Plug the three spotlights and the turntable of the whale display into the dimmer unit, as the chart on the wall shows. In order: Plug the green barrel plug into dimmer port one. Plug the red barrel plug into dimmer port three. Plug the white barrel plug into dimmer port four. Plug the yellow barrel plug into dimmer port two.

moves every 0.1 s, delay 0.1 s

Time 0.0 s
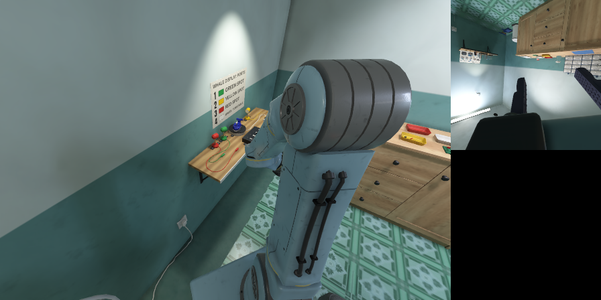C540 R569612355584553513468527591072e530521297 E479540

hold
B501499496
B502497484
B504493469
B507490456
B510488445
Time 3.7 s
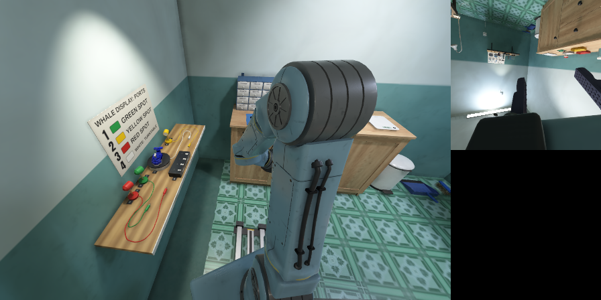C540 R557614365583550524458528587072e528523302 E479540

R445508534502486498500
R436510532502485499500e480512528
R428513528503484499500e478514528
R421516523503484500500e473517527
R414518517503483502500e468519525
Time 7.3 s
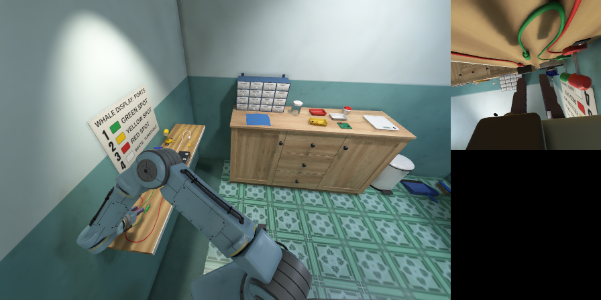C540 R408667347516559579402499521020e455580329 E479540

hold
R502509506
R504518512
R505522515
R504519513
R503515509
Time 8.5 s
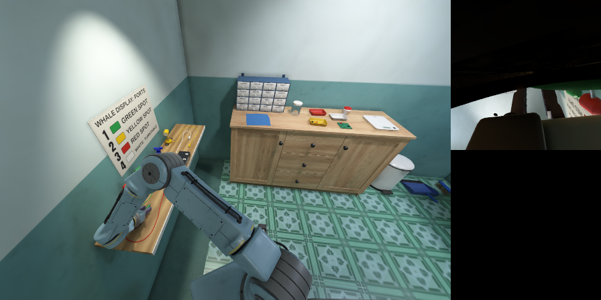C540 R410678355517559579402499521020e454588333 E479540

hold
hold
hold
hold
hold
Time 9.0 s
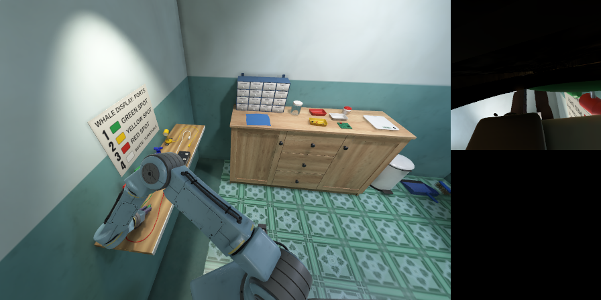C540 R410678354517559579402499521011e454588333 E479540

hold
hold
R500488505500500502500e508492505
R500475508501500505500e514483507
R501472509502501511500
R500478508503501516500
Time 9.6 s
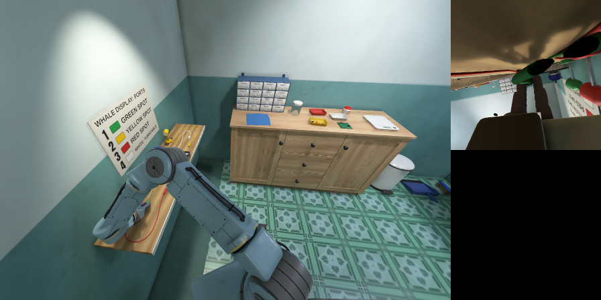C540 R410671357513559580402493521011e457584335 E479540

R501483508503501517500
R501485508503501518500
R501488508501501519500
R501489509500501519500e520494516
R502490510499501518500e522496517
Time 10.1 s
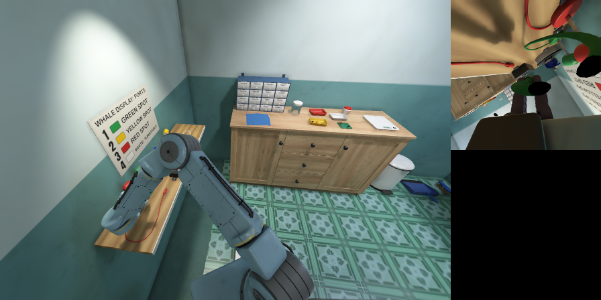C540 R410662361495558581411460523011e467576340 E479540

R502491511498501518500e523497517
R503491511497501518500e525497518
R504492511496501518500
R504494512495501518500
R504495513493501518500
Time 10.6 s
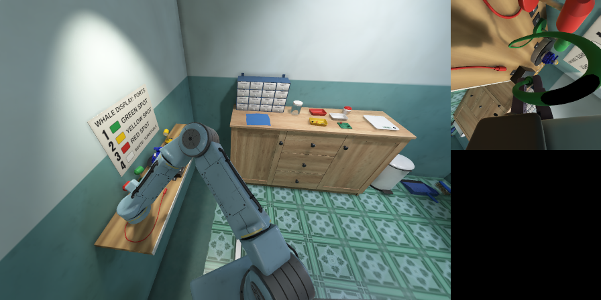C540 R412657367476558578431434528011e480574350 E479540

R504496512492501517500
R505497513492501517500e533511523
R505499512491501516500e534515523
R505499513490501515500e534516521
R505499513489501515500
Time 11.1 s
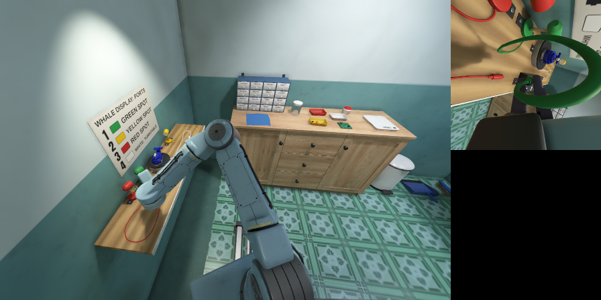C540 R414656373459560569455421542011e497578362 E479540

R506500513488502514500
R506501512487502513500
R506501512486502512500
R506500512486502511500
R506500513485502511500
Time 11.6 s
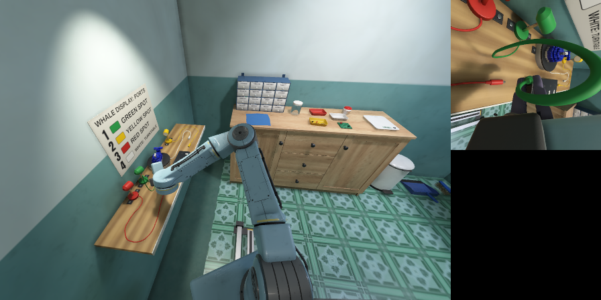C540 R417656380447564555477426563011e515589371 E479540

R507501513484502510500e531526510
R507501512483503509500e528525508
R506500512483503507500
R507500512483503506500
R508501512483504505500
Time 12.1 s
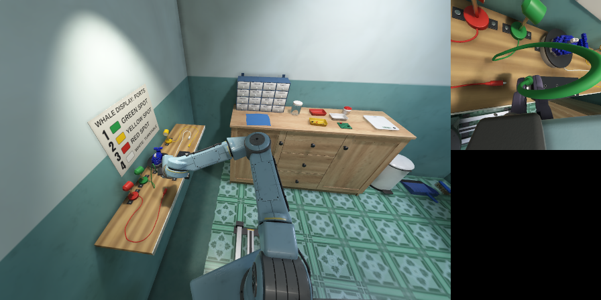C540 R420656387438569537492447584011e530601376 E479540

R507501512482504504500
R507500512482505503500
R508500512482505501500e508511501
R508500513482505500500
R508501515483505499500
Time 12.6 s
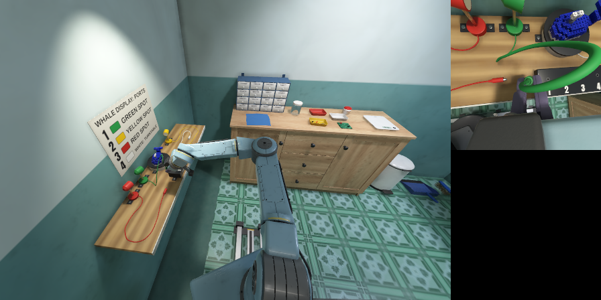C540 R425656394437576518502478598011e537607377 E479540

R510504522485505498500
R510507528488505497500
R503512525493503498500
R496514518
R496511511
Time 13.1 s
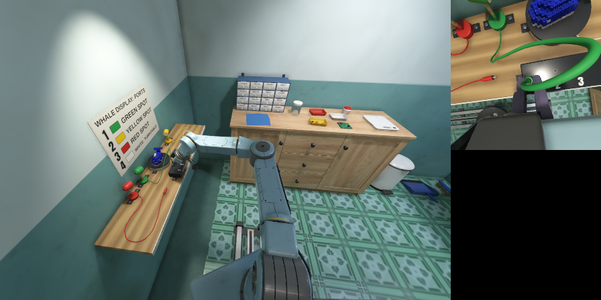C540 R428660406441581506510500600011e536612378 E479540

R498505505e496509501
R499502501e500505500
R499501500
hold
hold
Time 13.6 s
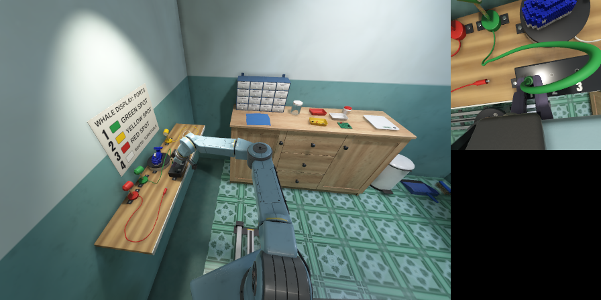C540 R427662408441581507510499600011e534615378 E479540

hold
R500502498
R500504497
R500505497499500500500
R499504498
R499505499
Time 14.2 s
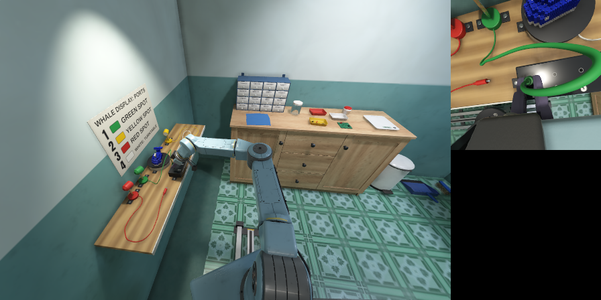C540 R427664407441581506510500600011e534615378 E479540

R500507500
R500508500
R500509500
R500511500
R500513500
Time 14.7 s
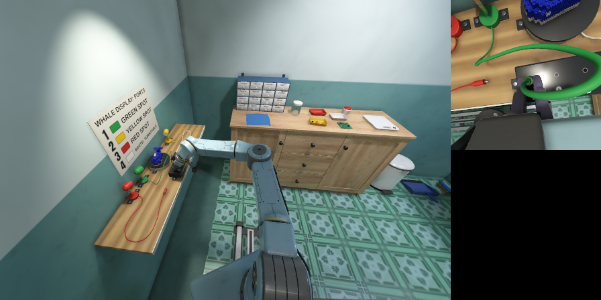C540 R426666407441580506510499600011e534617378 E479540

hold
hold
R500505500
R500502500
R500500500
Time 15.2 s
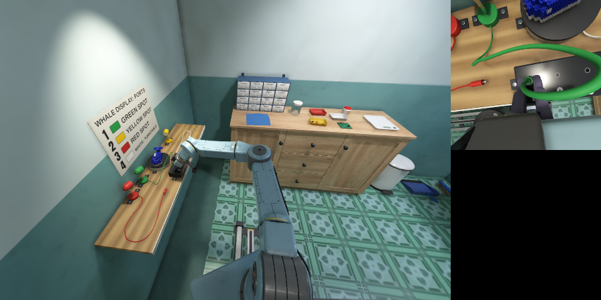C540 R426667407441580506510500600011e534618378 E479540

R500499499
R500498499
hold
hold
R500498500500500500510
hold
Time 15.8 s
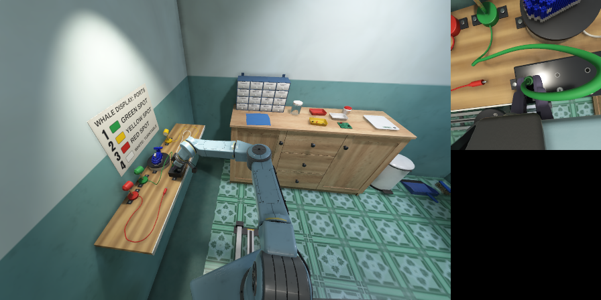C540 R427667407441581506510500599011e534617378 E479540

hold
R501501500
R503498499
R507492497e510498499
R513485495503499501500
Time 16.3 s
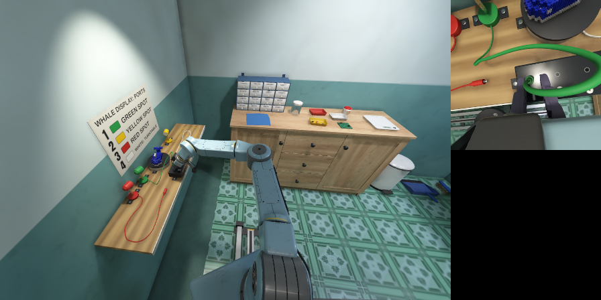C540 R427667407441581506510500599021e534616378 E479540

R519479495507497502500
R518479494510495502500
R510487492514494502500
R503493491517493501500e512493498
R500496490518493500500
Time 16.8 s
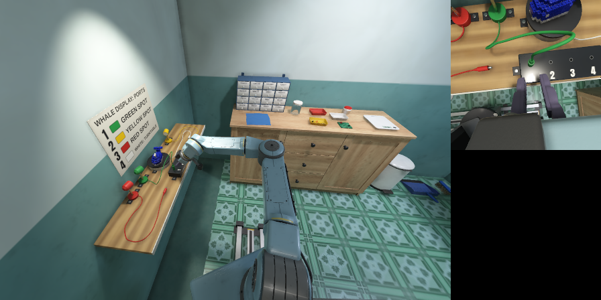C540 R435657404438577514504484599021e545609376 E479540

R498498491518494500500
R497499490518494498500
R497500491518494497500
R496500491517495496500
R496501491517495495500e491494500
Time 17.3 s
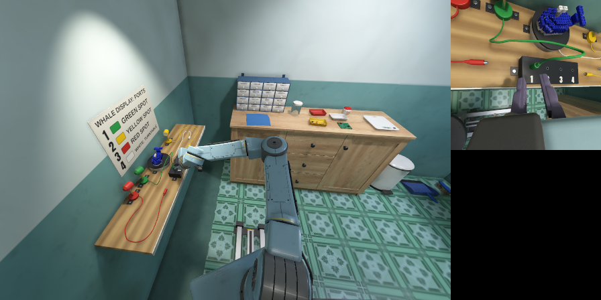C540 R434656398436570532491452587021e546605376 E479540

R495501491518495493500
R496502491517496492500
R495501491516496492500
R496501491516497491500
R497502491516497489500
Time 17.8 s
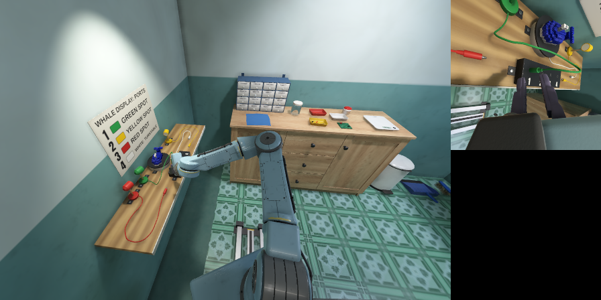C540 R432657393441565548476429566021e539598375 E479540

R496501490515497488500
R496501491514497488500e473480494
R496502491513497487500e470481492
R497502491513498486500e468479490
R497501490512498485500e466479488
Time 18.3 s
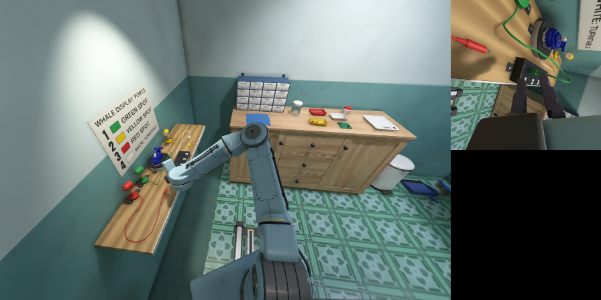C540 R430658388451561563456421542021e525587372 E479540

R497501490511498484500e466480487
R497502491510498484500
R497502490509498484500
R497501490509498483500
R497501490508498482500
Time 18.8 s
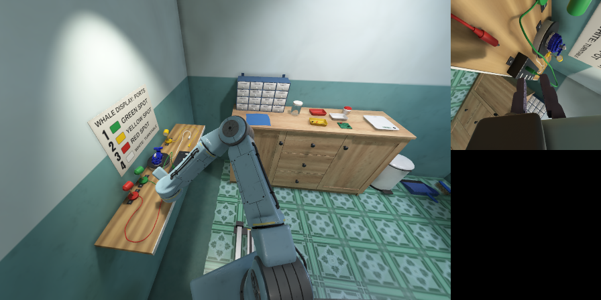C540 R428659383465558574432430523021e506577364 E479540

R497502490506498482500
R497503490505498482500e473494485
R497503490504498482500e475496486
R497504490504498481500e474496484
R497504491503498481500e475498484
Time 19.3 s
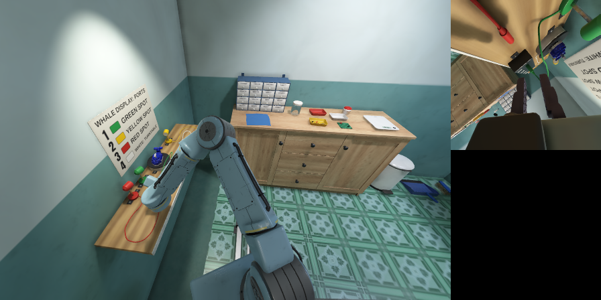C540 R427660377482558580411456512021e490572355 E479540

R497505491501498481500e478500486
R497507490500499482500
R496509490499498482500
R494513491499498485500
R494516494499499490500
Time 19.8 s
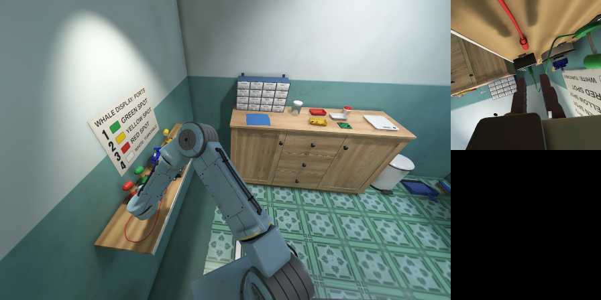C540 R425663373499558581401490506021e478572347 E479540

R496515496499500494500
R498509498
R499505500
hold
hold
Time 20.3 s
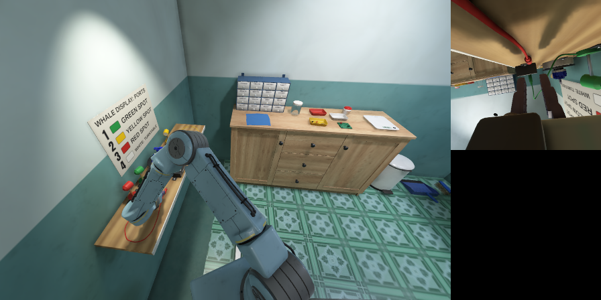C540 R423669371505559581400500506021e471576345 E479540

hold
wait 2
R501509509
R503518518e502517512
R503519518e502518512
R502514512e500513507
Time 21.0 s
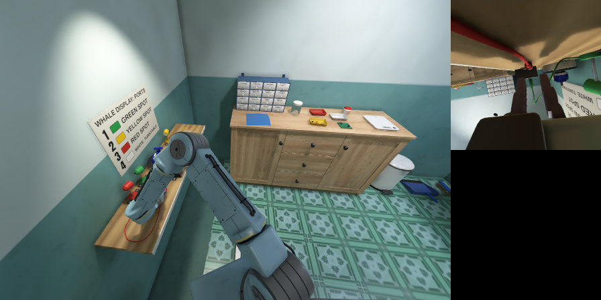C540 R424674375505559581400500506021e472580348 E479540

R501509506e500508504
R500505503
R500502501
hold
R500500500500500500479
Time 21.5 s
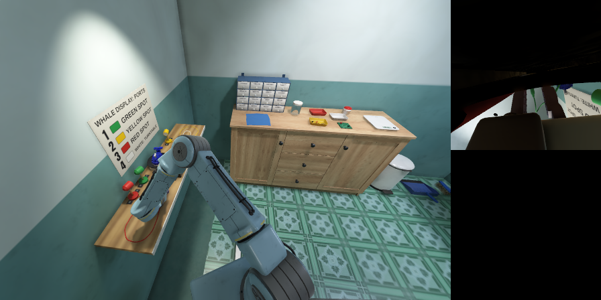C540 R424678378505559581400500506021e472584350 E479540

hold
hold
hold
hold
hold
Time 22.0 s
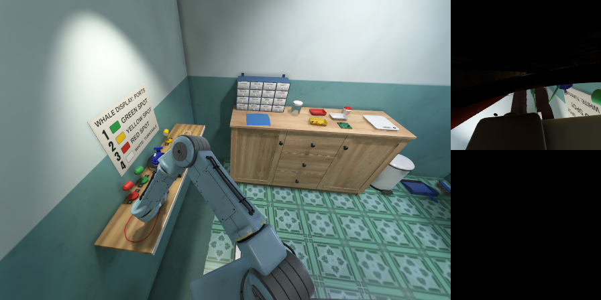C540 R424678378505559581400500506011e472584350 E479540

hold
hold
R506488502501501502500
R512476505501501506500
R513474505501501511500
R509480505501502516500e526485509
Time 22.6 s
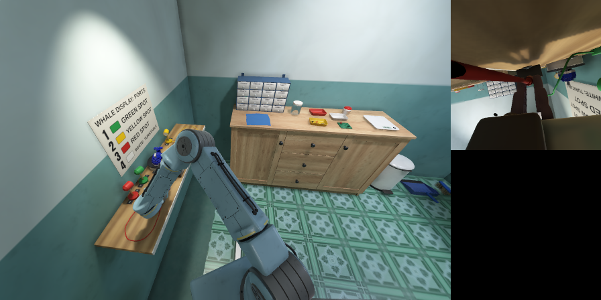C540 R427671380502558581400493507011e476579350 E479540

R506484505500502518500e527491512
R506487506500502518500
R505489506499502519500
R504489506498502519500
R505489508496501518500
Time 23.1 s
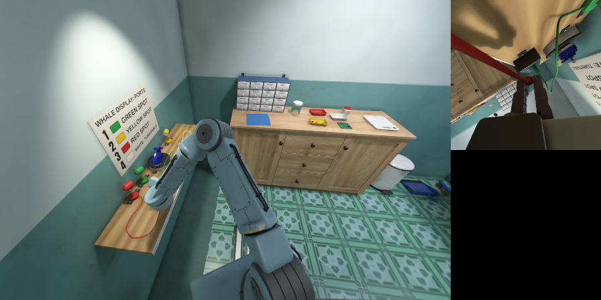C540 R431663382485557581409460512011e490573356 E479540

R504490509495501518500e534502515
R504491510495502518500e533506515
R504492510494502517500e533507514
R504493511493502517500
R504494512492502517500
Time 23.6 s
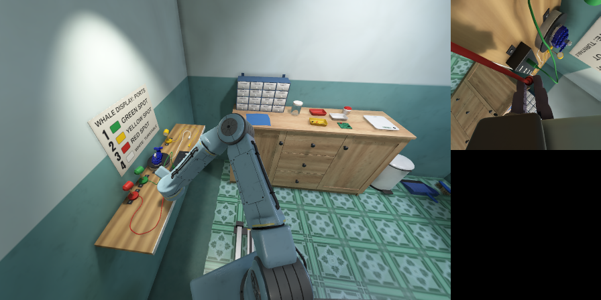C540 R433658387468558575428434521011e507574363 E479540

R503496513490502516500
R503496513490502516500
R503497513489502515500
R503498514488502515500e534524511
R502499514488502514500e532526510
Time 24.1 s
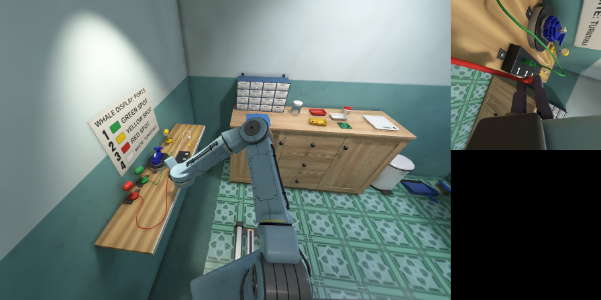C540 R434656394454560565452422539011e526582370 E479540

R502499514487503513500
R501500513486503512500
R501501513485503512500
R502501513485503511500
R502500514484503509500
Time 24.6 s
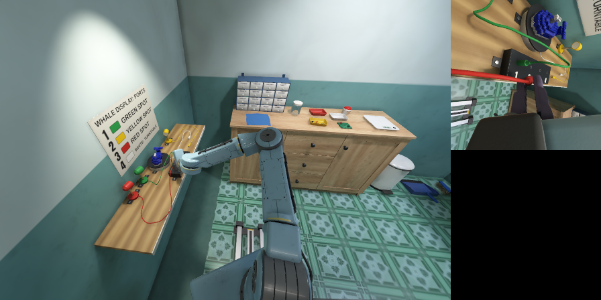C540 R435656401444564553471425560011e540594374 E479540

R502500513484504508500
R502501513483504508500
R502501513483504507500
R502501513483505505500e502511502
R502500513482505504500
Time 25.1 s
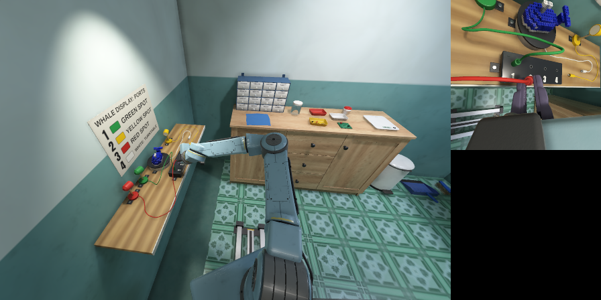C540 R436656409437569535489447584011e546601375 E479540

R503501513482505503500
R502501513482506502500
R502500513482506501500
R502501514483506500500
R500502517483507499500
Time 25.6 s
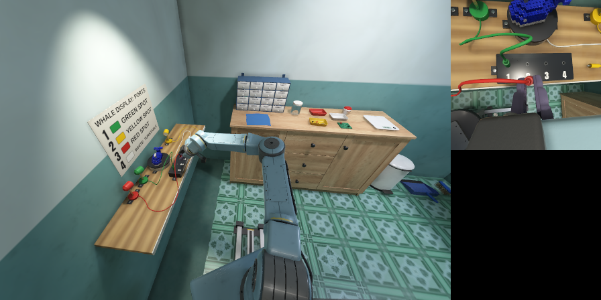C540 R437657417437576517501478598011e544606376 E479540

R494505522485507497500
R489508527488506497500e463512504
R484510522493503498500e463515503
R483510515
R487506508500501500500
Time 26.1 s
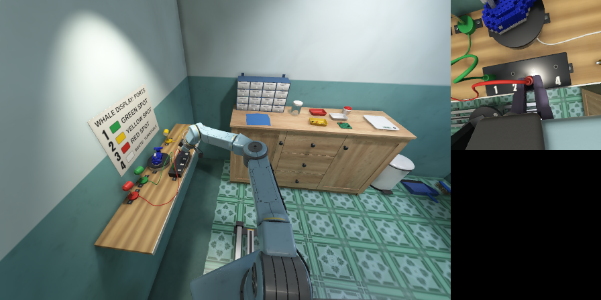C540 R432661428442581506509500600011e529613378 E479540

R493503504
hold
hold
hold
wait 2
R501503500
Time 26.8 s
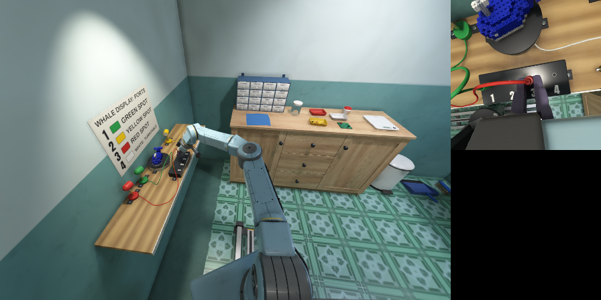C540 R429662430442581506510500599011e524614377 E479540

R502506500
R502507500
R501506500
R500507500
R500507500
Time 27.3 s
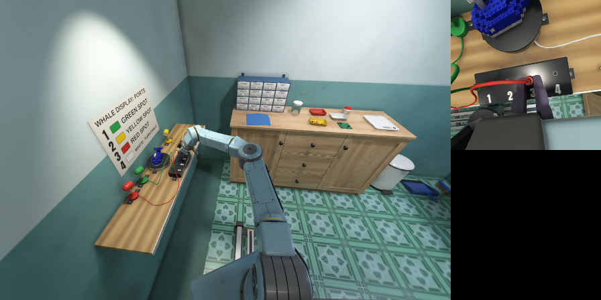C540 R430665430442581506510500599011e524616378 E479540

R500508500
R501510500
R501511500
R501513500
hold
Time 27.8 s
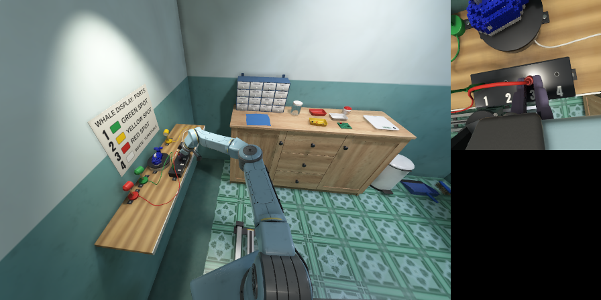C540 R429667430441580507510499599011e525618378 E479540

R501510500
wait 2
R501505500
R501503500
R501501500
R501499500
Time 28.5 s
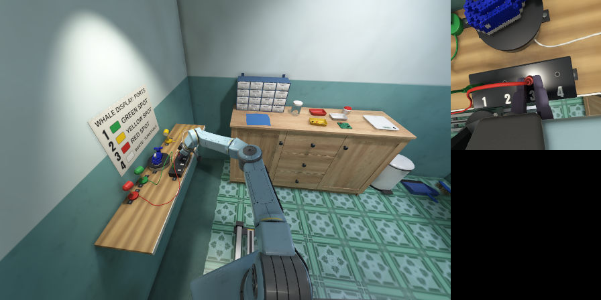C540 R430668430441580507510499599011e525618378 E479540

hold
hold
R501499500500500500510
hold
hold
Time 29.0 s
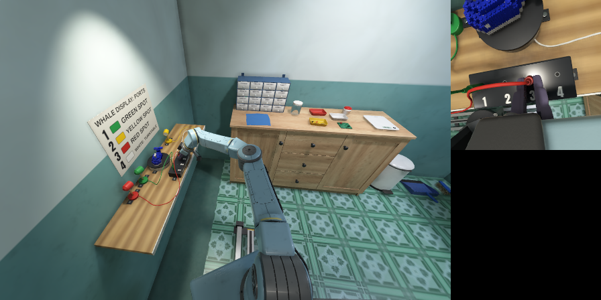C540 R430668430442581506510499599012e524618378 E479540

hold
R502498497
R504494492
R508488484e520492500
R513482476
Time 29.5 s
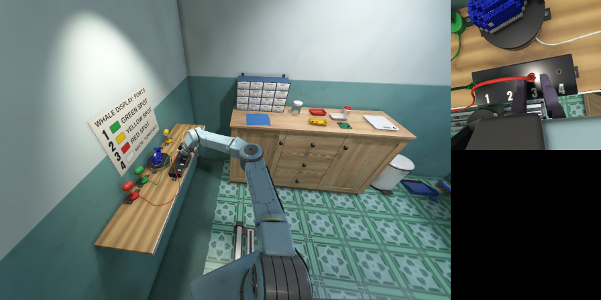C540 R431667428442581506510500599021e526616378 E479540

R516478470498501501500
R516477468494503504500
R515479469492504506500
R514481473492504504500e528492495
R509487481495503501500e516495497
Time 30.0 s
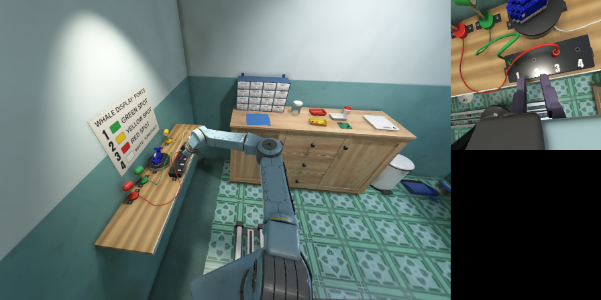C540 R439655413438578504514507599021e544608376 E479540

R503494492e505498499
R500499498499500500500e500500500
hold
hold
B501500500
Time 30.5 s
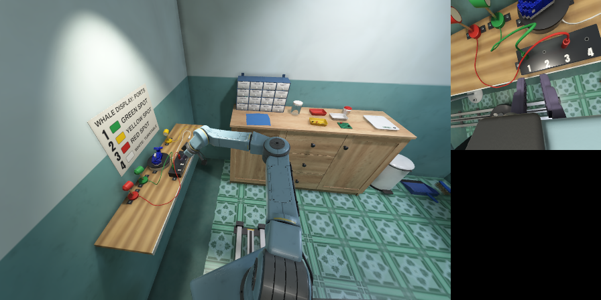C540 R441651408437578502517512598021e548606376 E479540

B507497500
B515492500
B523487500
B530483500
B537480500
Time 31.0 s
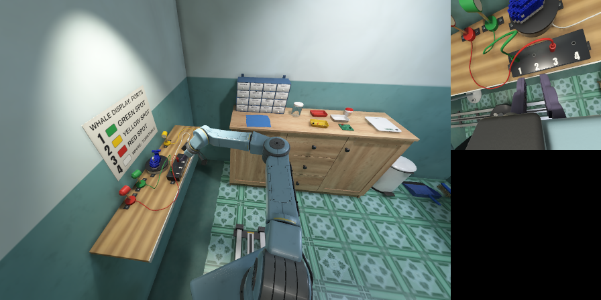C540 R441651408437578502517512598021e548606376 E479540

B543477500
B548474500
B552472500
B555470500
B559468500
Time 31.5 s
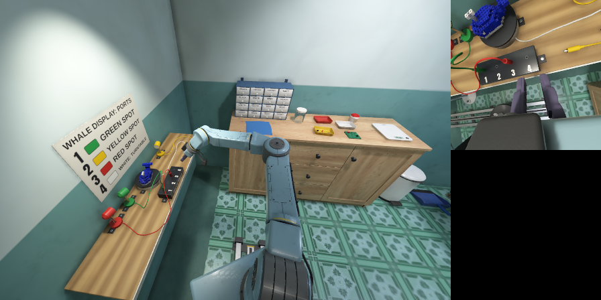C540 R441651408437578502517512598021e548606372 E479540

B561467500
B560467501
B560468501
B557469500
B554470500
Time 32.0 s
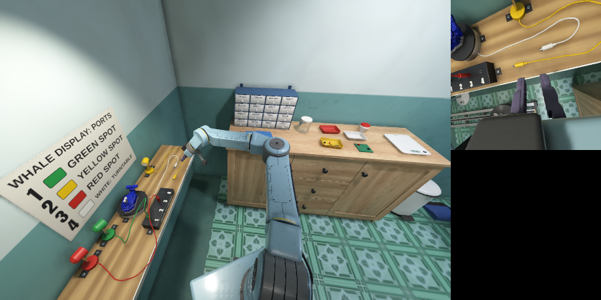C540 R441652408437578502517512598021e548606372 E479540

B551473500
B547474500
B542477500
B536481500
B529484500
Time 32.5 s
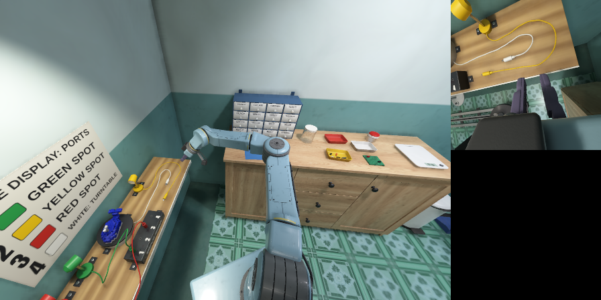C540 R441652408437578502517512598021e548606373 E479540

B522488500
B513493500
hold
hold
hold
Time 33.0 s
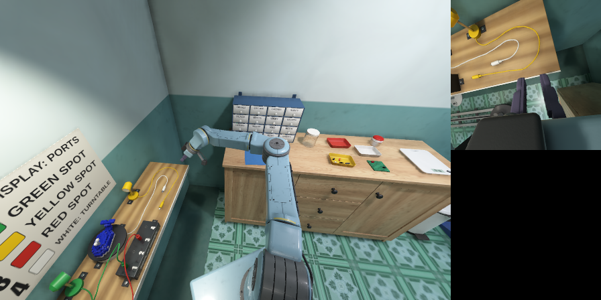C540 R441652408437578502517512598021e548606376 E479540

hold
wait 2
E513504
E539511
E572520
E603528
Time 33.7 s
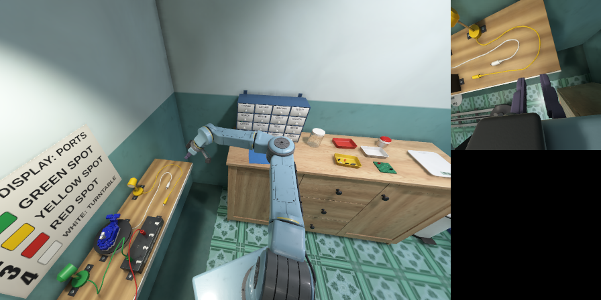C541 R451651411437578505522512597021e556606373 E482541

E624534
E633536
E627535
E606529
E572520
